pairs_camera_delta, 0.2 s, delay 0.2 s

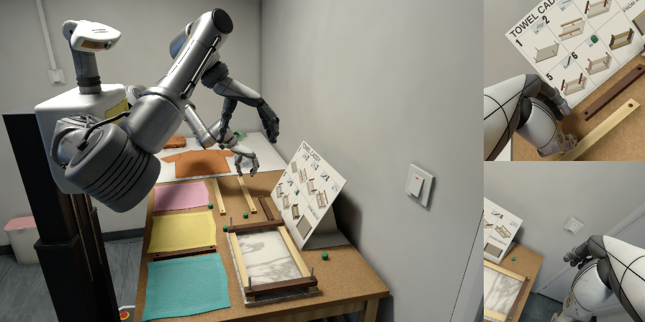R 9 -59 792, 2 92 39, 100 -4 3, 104, tips 9 -10 133, 25 112 135, 7 113 135, -11 113 131. L 21 56 1506, 3 92 39, -100 5 -4, 32, tips 15 -27 134, 25 -75 135, 7 -75 135, -11 -76 131. Base. Camera 771, -2 -92 -39

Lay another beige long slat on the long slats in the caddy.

R: position x=+0 y=+0 z=+0 rotation rx=+0.1 ry=+0.0 rz=+0.0 | L: position x=-2 y=+29 z=+48 rotation rx=-0.1 ry=-6.0 rz=-2.5 thumb thumb_x=+0 thumb_y=+0 thumb_z=+0 middle middle_x=+0 middle_y=+0 middle_z=+0
